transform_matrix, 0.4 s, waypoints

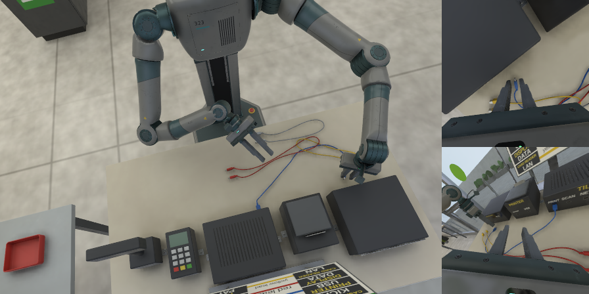R 576 78 1003, 73 52 -44, 16 -76 -64, 36. L 712 389 905, 0 0 -100, -49 -87 0, 22. Base. Camera 952 -88 2010, -42 0 -91, 22 97 -10
right matrix: 0.665 0.156 0.730 0.576 -0.396 -0.755 0.522 0.078 0.633 -0.637 -0.441 1.003; gripper: 0.036
left matrix: 0.870 -0.493 -0.003 0.712 -0.493 -0.870 0.000 0.389 -0.002 0.002 -1.000 0.905; gripper: 0.022
base: 0.000 0.000 0.000

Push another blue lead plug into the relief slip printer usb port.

left matrix: 0.874 -0.485 -0.001 0.720 -0.485 -0.874 -0.003 0.386 0.001 0.003 -1.000 0.867
